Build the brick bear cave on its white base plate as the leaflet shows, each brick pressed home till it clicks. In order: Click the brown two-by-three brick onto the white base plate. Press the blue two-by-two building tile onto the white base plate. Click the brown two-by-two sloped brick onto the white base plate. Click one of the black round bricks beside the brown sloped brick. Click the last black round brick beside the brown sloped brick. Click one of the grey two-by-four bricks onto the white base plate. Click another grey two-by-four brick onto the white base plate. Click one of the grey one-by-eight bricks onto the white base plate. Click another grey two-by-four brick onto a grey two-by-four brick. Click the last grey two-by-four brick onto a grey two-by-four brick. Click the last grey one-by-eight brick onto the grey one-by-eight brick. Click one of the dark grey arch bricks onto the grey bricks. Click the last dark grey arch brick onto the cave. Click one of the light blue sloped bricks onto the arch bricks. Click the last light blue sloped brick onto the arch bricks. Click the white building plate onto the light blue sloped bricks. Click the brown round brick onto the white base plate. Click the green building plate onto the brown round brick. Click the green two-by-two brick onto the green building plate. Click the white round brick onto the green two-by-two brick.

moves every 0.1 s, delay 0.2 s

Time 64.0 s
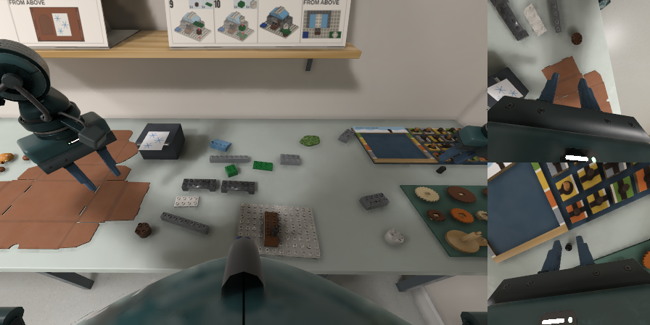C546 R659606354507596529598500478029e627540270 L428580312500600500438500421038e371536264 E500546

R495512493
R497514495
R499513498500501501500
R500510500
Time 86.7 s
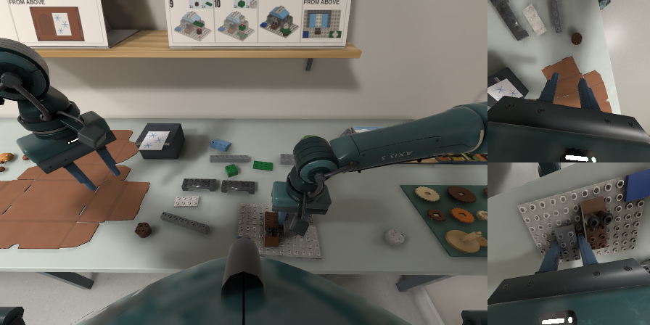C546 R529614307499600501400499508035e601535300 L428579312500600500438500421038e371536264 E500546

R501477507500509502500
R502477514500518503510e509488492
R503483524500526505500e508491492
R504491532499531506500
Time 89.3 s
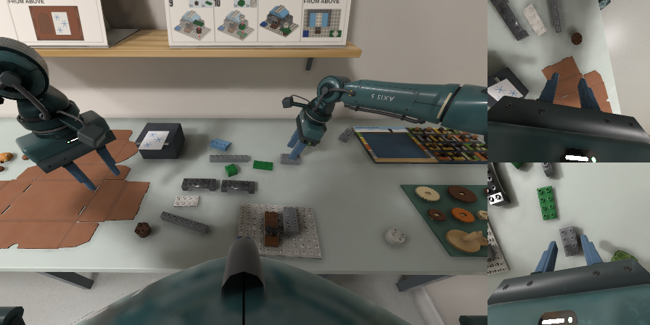C546 R538606362470595504510499599045e598538301 L428579312500600500438500421038e371536264 E500546

R501516500
R500513500
R500508500
R500503500
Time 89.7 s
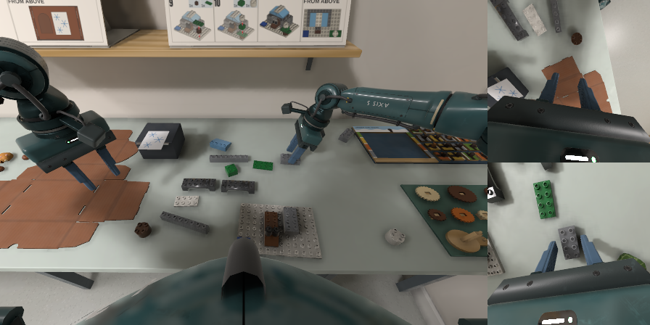C546 R538611362470595502509500600045e598541302 L428579312500600500438500421038e371536264 E500546

R500501500
hold
hold
R500500500500500499460
R500500500500500499460
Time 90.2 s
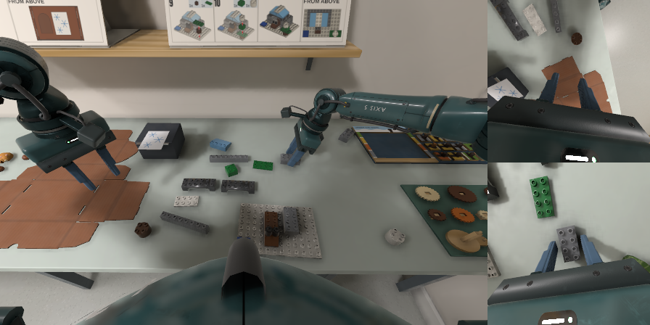C546 R538613362470595503509500600045e598542302 L428579312500600500438500421038e371536264 E500546

R500500500500500500460
R500500500500500500465
hold
hold
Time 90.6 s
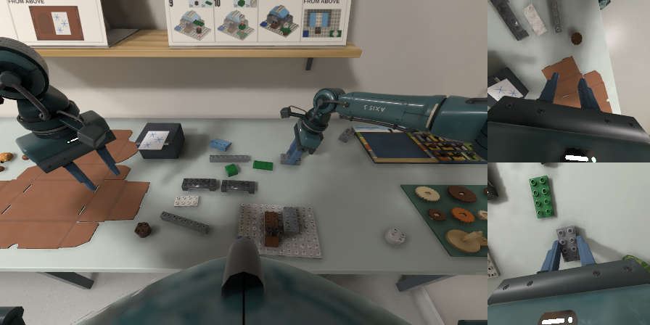C546 R538613362471596503509500600031e597542302 L428579312500600500438500421038e371536264 E500546

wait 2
R500493500
R499486499500499500500
R497481495501493499500
R494480489501486498500
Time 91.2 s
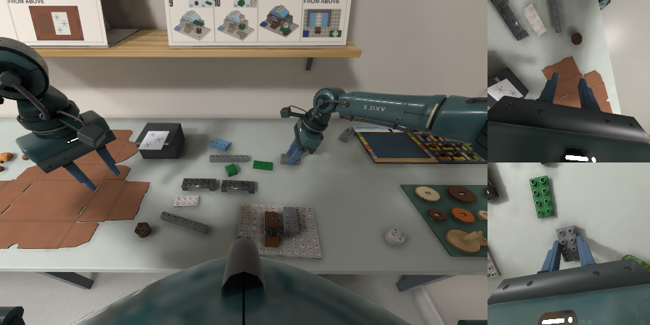C546 R538613362471596503509500600030e597542302 L428579312500600500438500421038e371536264 E500546

R490484482501478497500
R485491475501473496500
R481495468501471496500
R478494464500471497500e494492503
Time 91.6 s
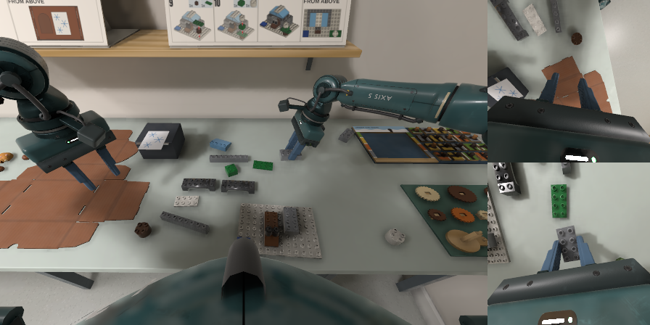C546 R536605358473596499490499599030e598538302 L428579312500600500438500421038e371536264 E500546

R475494460499471498500e492491504
R474496458499470498500
R474498456499470499500
R473498457498471500500
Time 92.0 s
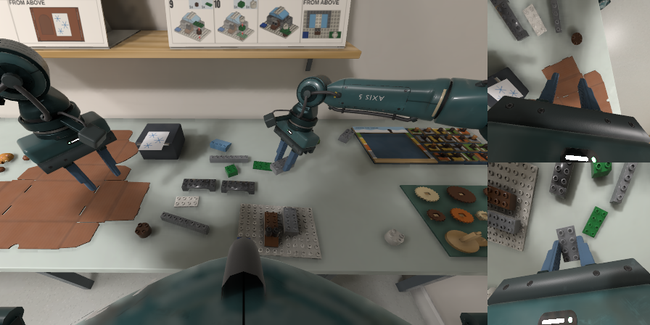C546 R526603343481598490449499586030e595536303 L428580312500600500438500421038e371536264 E500546

R474499458497471500500
R475500460497471501500
R478502464496471502500
R481503469496473502500e479503508
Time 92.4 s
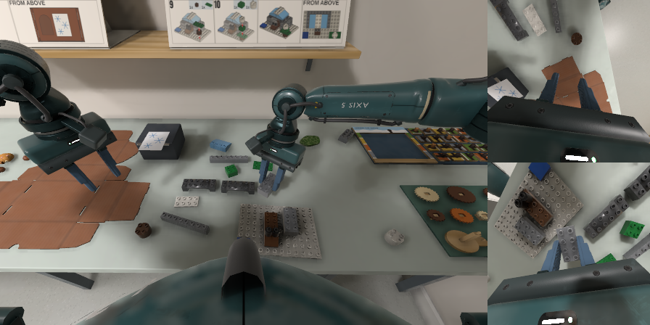C546 R515602324489597481417501556030e589535306 L428580312500600500438500421038e371536264 E500546

R486504476496477502500
R490505483497482502500
R493507489498488502500
R496507494499493501500
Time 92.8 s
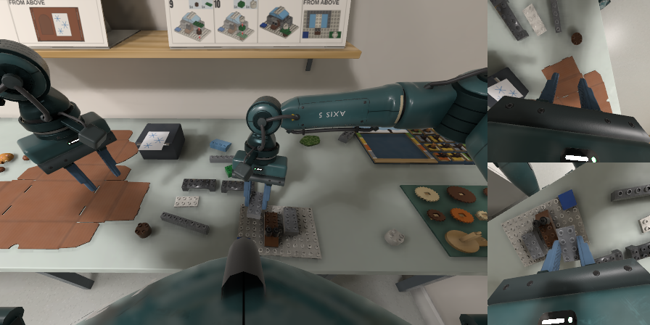C546 R507603311496596473402501519030e581537309 L428580312500600500438500421038e371536264 E500546

R498505497
hold
hold
hold
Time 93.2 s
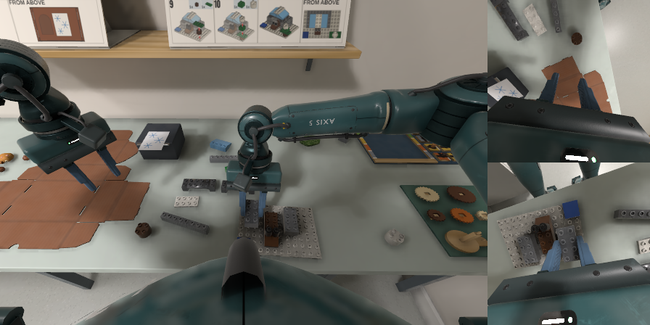C546 R505606308498595470400500507030e579539310 L428580312500600500438500421038e371536264 E500546

hold
R500502500
R500505500
R500509500501501501500
R500511500
R501510500
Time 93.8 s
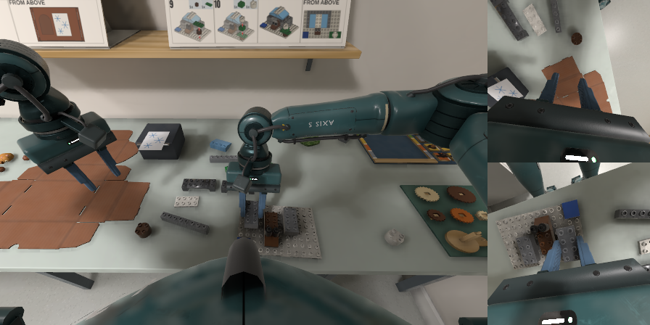C546 R505607308498595470400500507030e578539310 L428580312500600500438500421038e371536264 E500546

R500509500
R500506500
R500503500
R500502500
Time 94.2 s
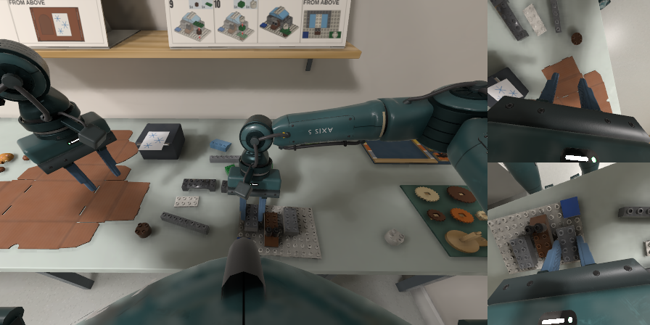C546 R505611308497596471400499508030e579542310 L428580312500600500438500421038e371536264 E500546

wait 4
R500504500
R500506500
R500509500
R500512500
R500514500
R500514500
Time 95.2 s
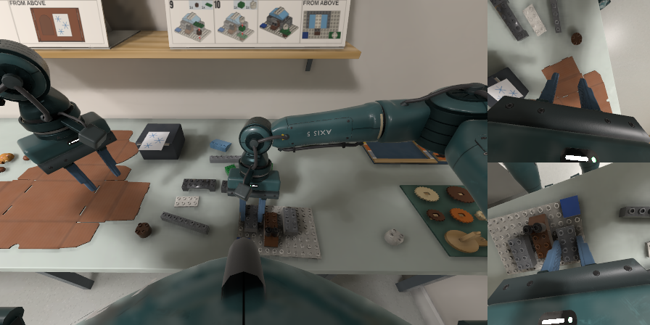C546 R505612308497596471400499508030e578542310 L428580312500600500438500421038e371536264 E500546

R500514500
hold
hold
R500509500
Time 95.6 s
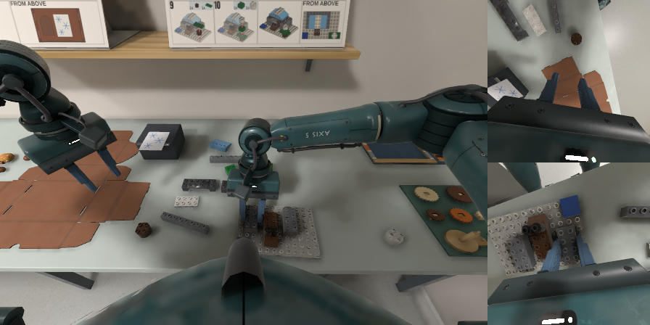C546 R505613308497596471400500508030e578543311 L428580312500600500438500421038e371536264 E500546

R500505500500500500510
R500504500500500500505
hold
hold
R500500500 L501500500500500500491
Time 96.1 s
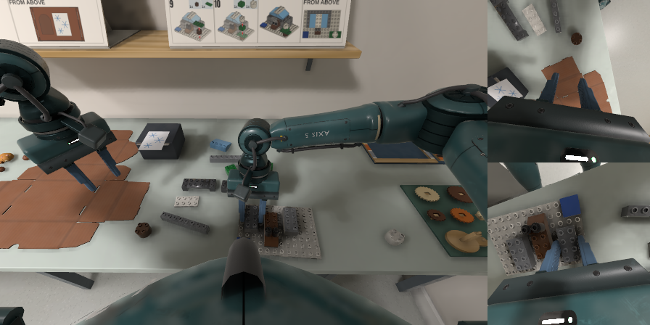C546 R505613308498596471400500508035e578543310 L428580312500600500438500421038e371536264 E500546

R500493500 L506502499500498500500
R501483500500501501500 L514505497500494500500
R504469501501503500500e509480497 L528511495500491500500
R510459501502505498500e512473495 L540516493500489500500
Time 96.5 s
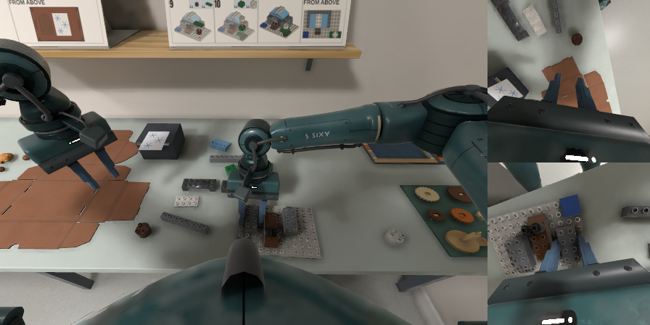C546 R505612307498596471400500508035e578543310 L429580312500600500439500421029e372536264 E500546

R523457502504510496500e524469489 L546521491500488500500
R537462503505516495500 L548525490500488499500
R546470503506518495500 L547529491500488499500
R551477503506517496500 L542532492500488499500
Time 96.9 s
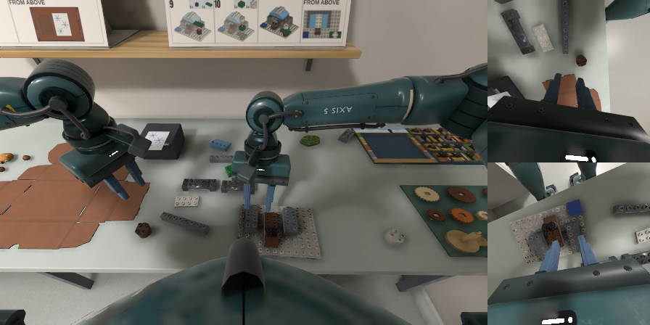C546 R510597308497597475401501516035e584532307 L443586309499600500452499412029e377536275 E500546

R553483503505515496500 L531532494500490499500
R555486503505515496500 L520529495500493500500
R555489504505515497500e541498461 L510522498
R555491504505515497500e539500458 L504514499
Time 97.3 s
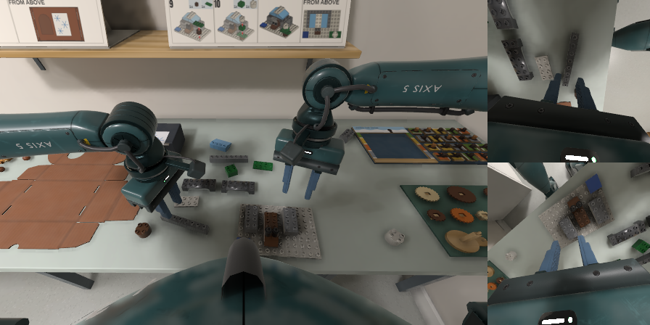C546 R531586309498599484409505541035e604526295 L461599306500600500467500405029e388541289 E500546

R555494503505516497500e535506457 L501506500
R552495503505517498500e531510457 L500502500
R546497503506516498500e523509462
R536498503505515498500
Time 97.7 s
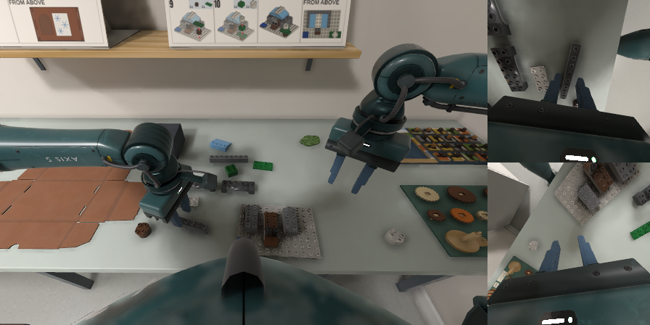C546 R555582311498600492421504561035e621527278 L464606305500600500470500404029e390544292 E500546

R525499502504511498500
R515500502502506499500
R507500501501503500500
hold
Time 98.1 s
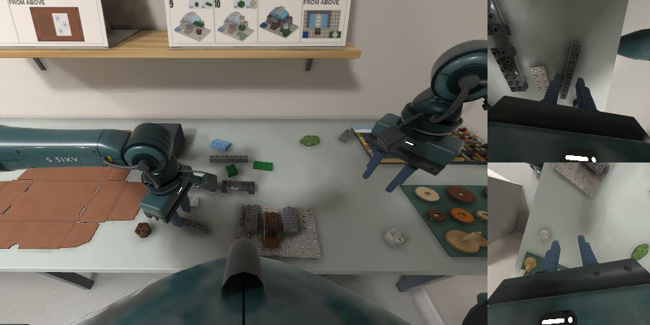C546 R571581312499600500436500577035e629530264 L464606306500600500470500405029e390544292 E500546

hold
hold
L499505500
L499510500501500499500
L499515500
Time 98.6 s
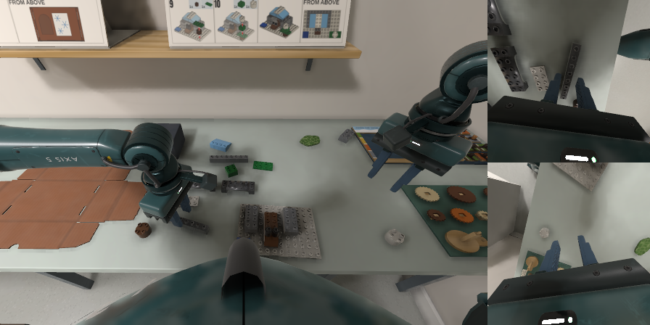C546 R573581312499600500438499579035e630531262 L464606306500600500470500405029e390544292 E500546

L499516499
L499513499
L500508500
hold
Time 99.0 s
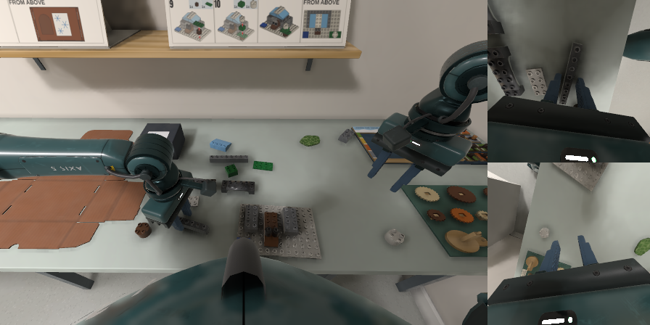C546 R573581312500600500438499579035e630531262 L463612306500600501470501405029e390547291 E500546

hold
hold
L500500500500500500471
hold
hold
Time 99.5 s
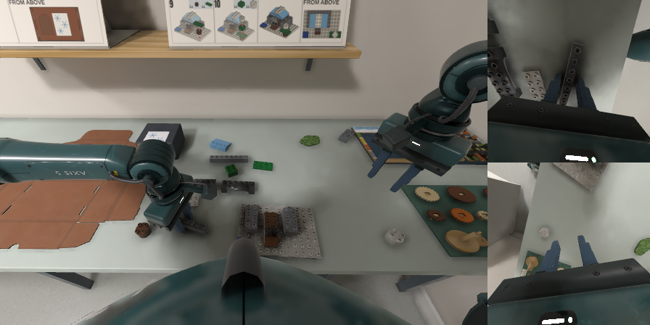C546 R573581312500600500438499579035e630531262 L463614306501600501470501404029e390548291 E500546

hold
hold
hold
hold
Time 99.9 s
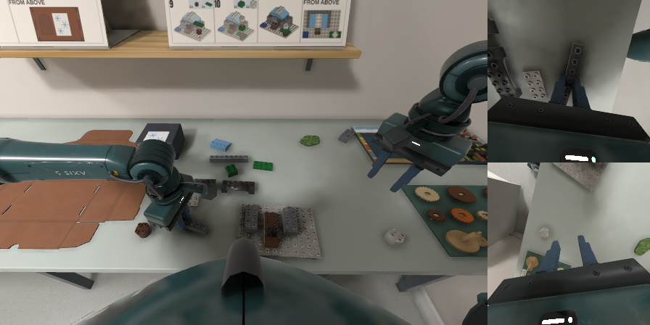C546 R573581312500600500438499579035e630531262 L463614306500600501470501404014e390548291 E500546

hold
L500492500
L502483501
L512473503500498500500e510483510
L525469506499496500500e522482520
L542474510499494501500
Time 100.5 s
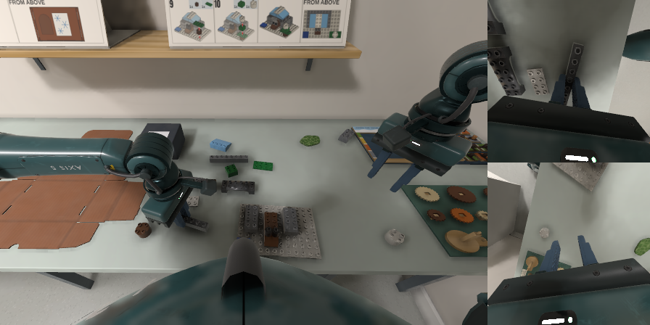C546 R573581312500600500438499579035e630531262 L464609306501600501471501404014e390547291 E500546

L555484512500493500500
L562492513500494500500
L563496513500494500500
L561500513500494499500
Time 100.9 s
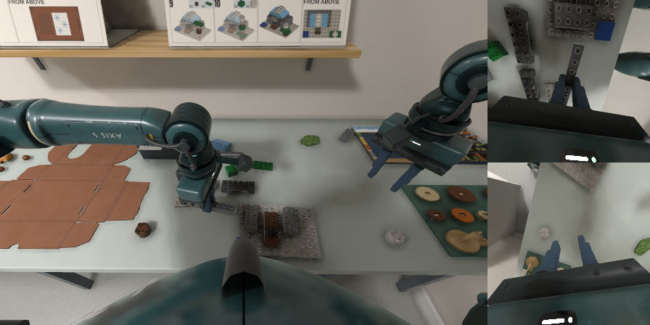C546 R573580312500600500438499579035e629531262 L483599310500600500479500402014e405541302 E500546

L558504512501494499500
L550508511501494499500
L540510508500495500500
L525510506500497499500
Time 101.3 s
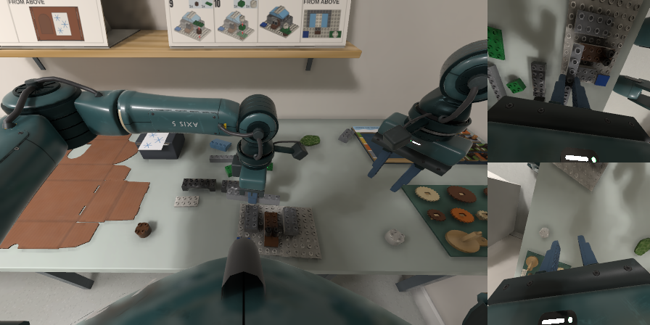C546 R573580312500600500438499579035e630531262 L509599315499600500488500401014e431542311 E500546

L512509503501498499500
L503506502
L501503500500500500500
L500501500
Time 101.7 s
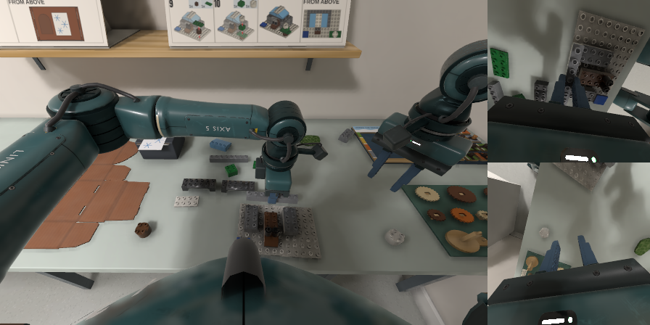C546 R573580312500600500438499579035e630531262 L518603317500600500492500400014e443544312 E500546

hold
hold
L499502500
L499505500500499501500
L499508500
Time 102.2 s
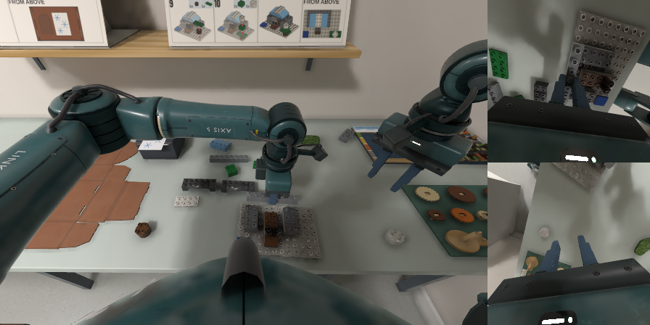C546 R573580312499600500438499579035e630531262 L518604317500600500492500400014e443545312 E500546

L500509500
L500510500501500500500
L500511499
L499510498
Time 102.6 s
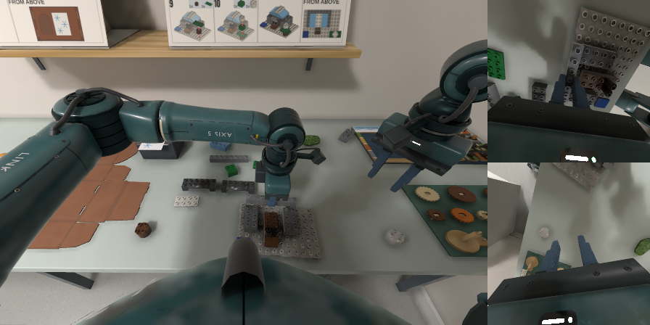C546 R573580312499600500438499579035e630531262 L518606317499600500493500400014e443546312 E500546

L499508499
L500505500
L500503500
hold
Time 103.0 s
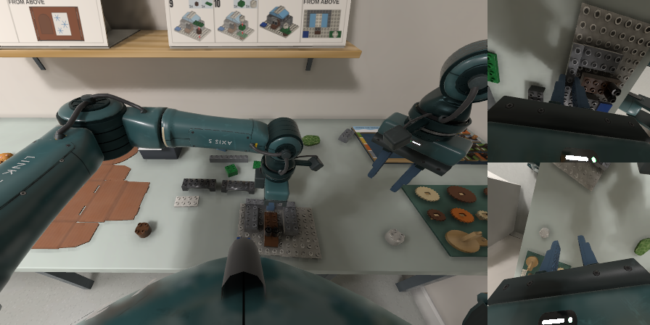C546 R573580312499600500438499579035e630531262 L517611317499600501493501400014e443548312 E500546

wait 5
L500501500
hold
L499501500
hold
hold
L499503500
L499505500
L499509500
L499512500
L499514500
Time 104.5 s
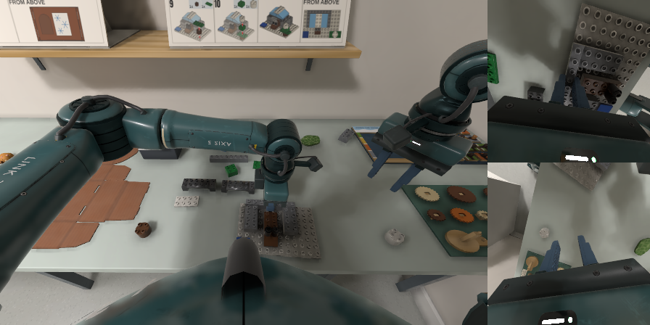C546 R573580312500600500438499579035e630531263 L517611317500600501493501400014e443548312 E500546

L499516500
hold
L499514500
hold
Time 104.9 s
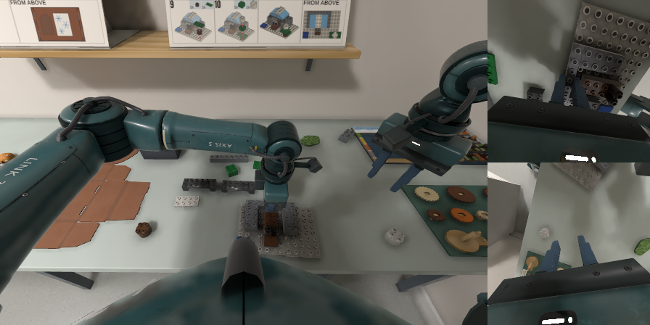C546 R573580312500600501438499579035e630531263 L518612317500600501493501400014e443549313 E500546

hold
L499509500
L499505500499500501510
L499504500499500501505
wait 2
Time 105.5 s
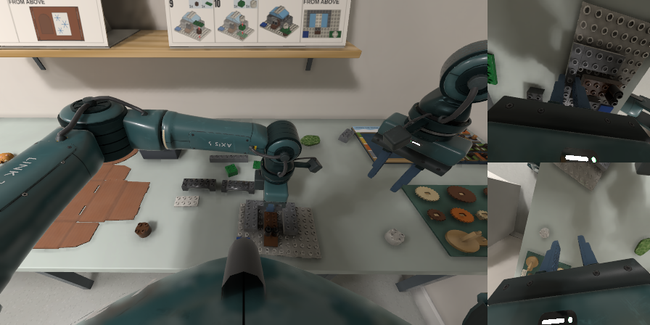C546 R573580312499600500438499579035e630531262 L517612317499600500493500400020e443549312 E500546

L500499499
L500492500
R500502500500500500510 L499481500
R500507501500502499500 L494466500500502500500
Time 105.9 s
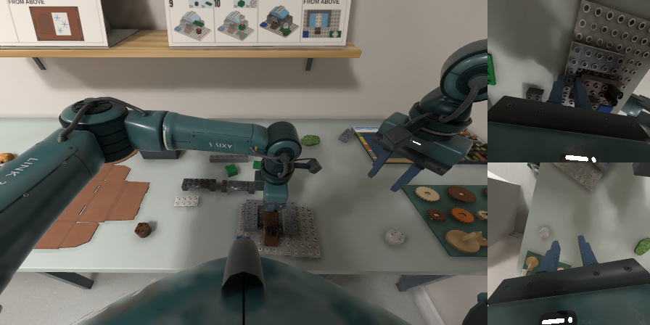C546 R573580312499600500438499579035e630531262 L517612317499600500493500400019e443549312 E500546

R501514503501506499500 L486456500500504500500
R502520508502514499500 L470457500500508500500
R504523514503522498500 L455463499500511500500
R505521519504528497500 L446472498500512500500e446482489
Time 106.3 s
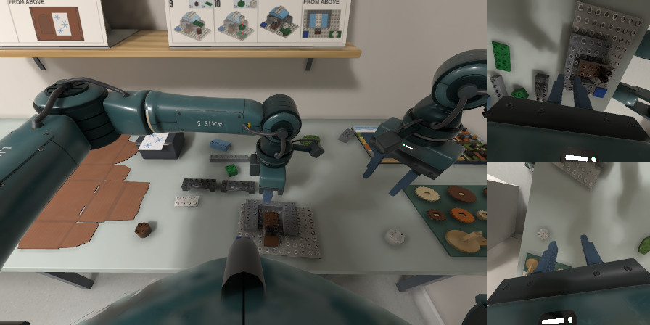C546 R573584313501600501443499582045e629532263 L513597316499600500489500401019e440542312 E500546

R507518522505531497500e495499511 L442479497499511500500
R508515524506531498500 L440484497499510501500
R508513528507531499500 L438486497499510501500
R509513530507531499500 L437490497500510501500
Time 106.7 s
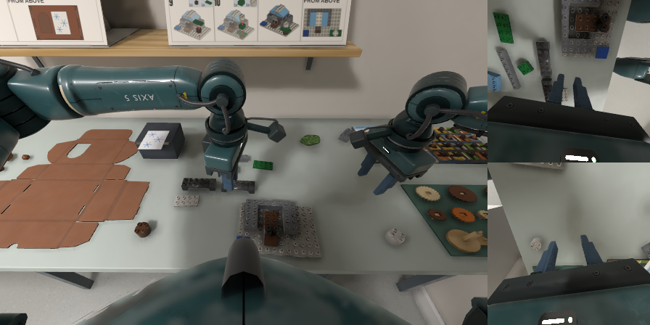C546 R576593322506600506482495598045e628533267 L490585315499600500472500404019e418535308 E500546

R510512532507532499500 L437491497500509500500
R510510534507531500500 L437493497499509500500
R511509536508531500500 L438495497499510501500
R511507538509531501500 L439496497499511501500
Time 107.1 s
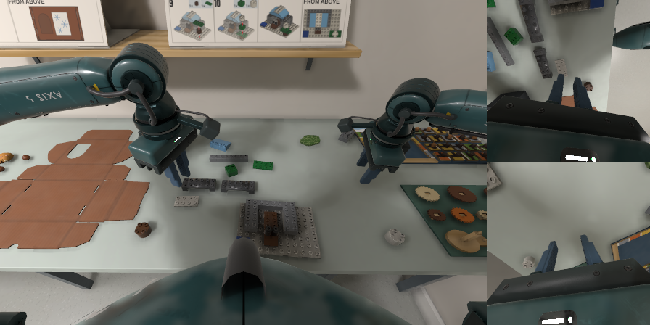C546 R580598335511599512527486595045e625533273 L463581314500600501459500409019e394534295 E500546

R512506539509531501500e487499519 L441497497500511501500
R511506539509530502500 L449498498500510501500
R511505539510530502500 L459499498499509501500
R512505539510531502500 L472500499499507501500
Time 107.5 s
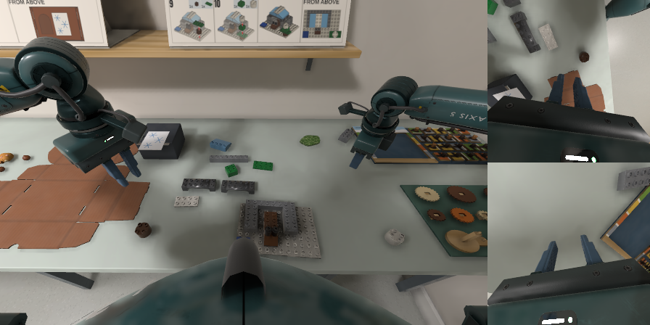C546 R585601351516597517567476571045e620534281 L438579313499600500445500416019e377537275 E500546

R512504539511530503500 L483500499500504500500
R511503538511530503500 L492500500
R511502537512530504500
R510502535512529504500
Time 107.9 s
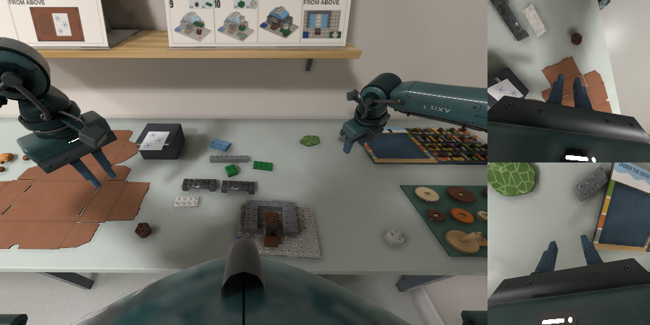C546 R590604367521595523591472531045e613536289 L427579312500600500438500421019e372538265 E500546

R510502534512529504500
R509501532513529505500
R509502529514529505500
R508501526514528506500
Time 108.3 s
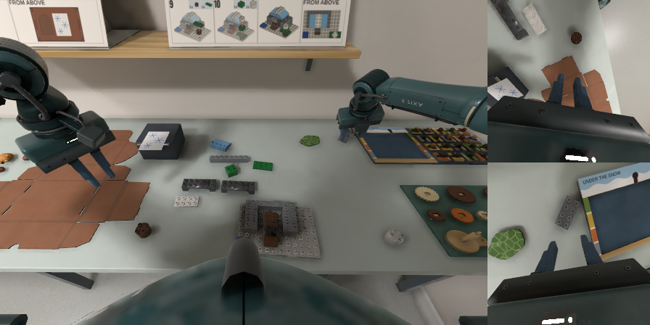C546 R594604382527592528596477484045e605539296 L427579312499600500438500421019e371539264 E500546

R507501523513526506500
R506501519511522505500
R504502515509518504500
R503502511507512503500
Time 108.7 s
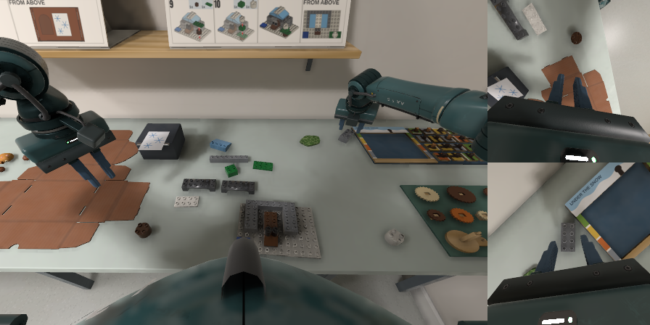C546 R597605393532589534583492444045e598543302 L427579312499600500438500421019e371539264 E500546

R502502507504507501500
R501502503
R500501501
hold
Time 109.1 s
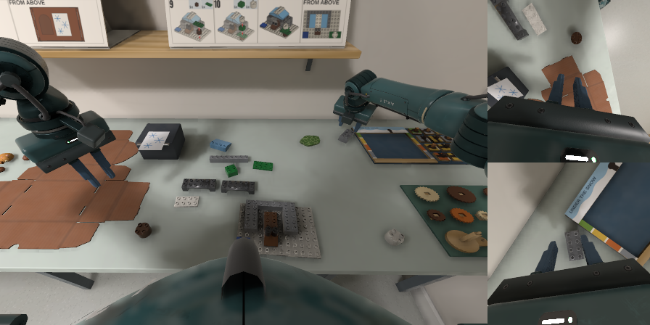C546 R599606397534587536573500431045e593545304 L427579312499600500438500421019e371538264 E500546

hold
hold
R501502497501500501500
R502505495501501501500
R502509494
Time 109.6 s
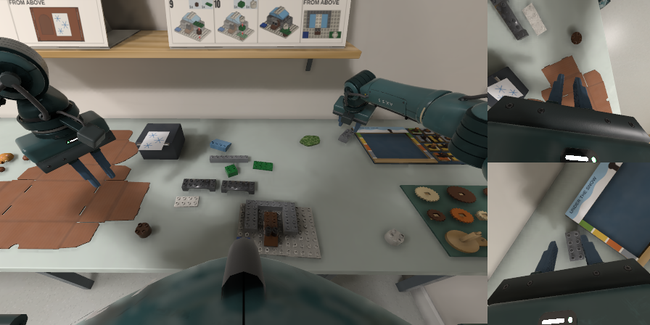C546 R599606397534587536573500431045e592545304 L427579312499600500438500421019e371539264 E500546

R501513495500501500500
R501513497e500501500
R500512500e497502501
R500508501
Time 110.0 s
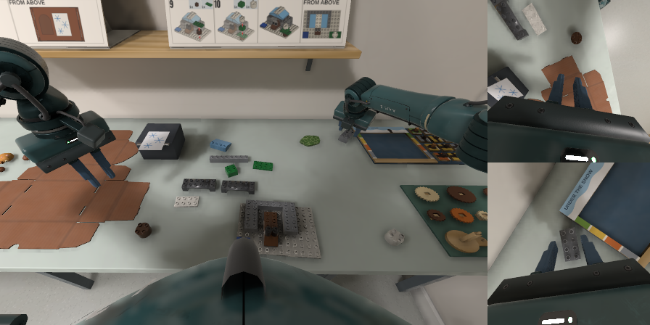C546 R599611395534587536572501430045e595546303 L427579312499600500438500421019e371539264 E500546

R500506500
hold
hold
hold
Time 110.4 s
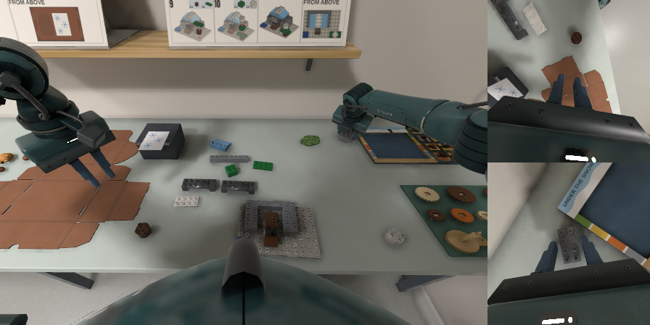C546 R599614395534587536572501430045e594547303 L427579312499600500438499421019e371538264 E500546

R500500500500500500460
R500500500500500500460
R500500500500500500460
R500500500500500500466
hold
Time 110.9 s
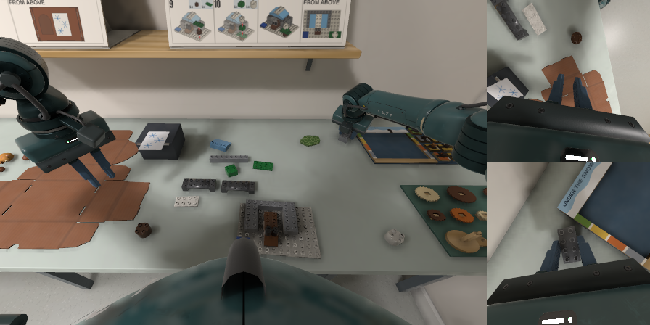C546 R599614395534587536572501430031e594547303 L427579312499600500438500421019e371538264 E500546

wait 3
R500493500
R498485498
R488479489499496500500
R475478478498492501500
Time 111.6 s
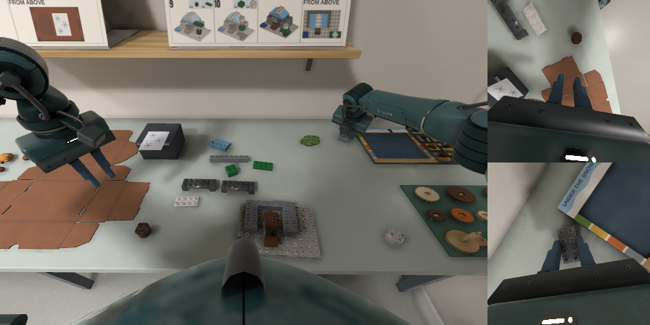C546 R599613395534587536572501430030e594547303 L427579312499600500438499421019e371538264 E500546

R464483467498489501500
R456489460499488501500
R453493457499489500500
R452494457498490500500
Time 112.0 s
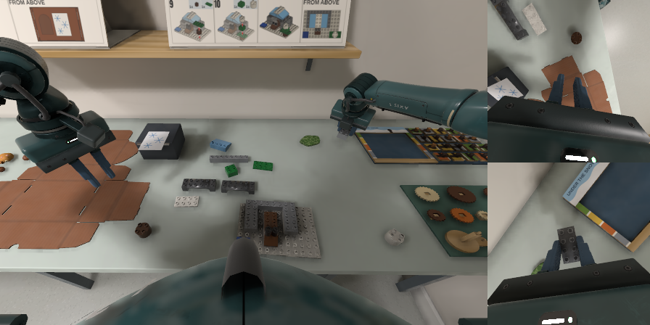C546 R590604387530587538578500438030e603540298 L427579312499600500438500421019e371538264 E500546

R452495457498491501500
R452496456499492501500e501491498
R452496456499492500500
R451496456499492500500
